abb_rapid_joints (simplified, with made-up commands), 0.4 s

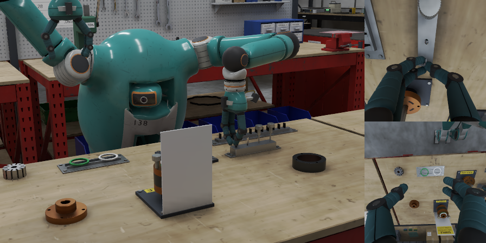R joints 47 145 4 111 -31 96 118, 310 -311 1171, 0 0 -100, 0 100 0, 72, tips 0 -45 146, 12 44 146, -12 44 146. L joints 112 56 -77 103 -83 88 71, 493 106 907, 0 1 -100, 100 0 0, 0, tips 0 6 144, 12 -8 146, -12 -4 145. Torso joints 405. Base. Camera 1627 -632 1320, -86 43 -26, 45 89 -2
T_ROB_R: MoveAbsJ [47.0,145.1,3.8,110.7,-31.0,95.8,118.2], v10, fine, tool0;
T_ROB_R: g_MoveTo 72.0;
T_ROB_R: Set_thumb [0.0,-45.0,145.7];
T_ROB_R: Set_index [11.5,44.1,146.4];
T_ROB_R: Set_middle [-11.5,44.1,146.4];
T_ROB_L: MoveAbsJ [111.8,56.2,-76.9,102.6,-83.0,87.7,70.7], v10, fine, tool0;
T_ROB_L: g_MoveTo 0.0;
T_ROB_L: Set_thumb [0.0,6.3,144.3];
T_ROB_L: Set_index [11.5,-8.4,146.3];
T_ROB_L: Set_middle [-11.5,-4.1,144.7];
Set_torso [404.6];
Set_base [0.0,0.0,0.0];

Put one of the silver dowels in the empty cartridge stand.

T_ROB_R: g_MoveTo 71.8;
T_ROB_R: Set_thumb [0.0,-44.7,145.7];
T_ROB_R: Set_index [11.5,43.7,147.1];
T_ROB_R: Set_middle [-11.5,43.7,147.1];
T_ROB_L: MoveAbsJ [113.1,56.4,-76.0,102.1,-81.6,89.2,70.0], v40, fine, tool0;
T_ROB_L: Set_thumb [0.0,-0.9,140.7];
T_ROB_L: Set_index [11.5,0.6,142.7];
T_ROB_L: Set_middle [-11.5,-0.9,143.2];
Set_base [0.1,0.3,0.0];
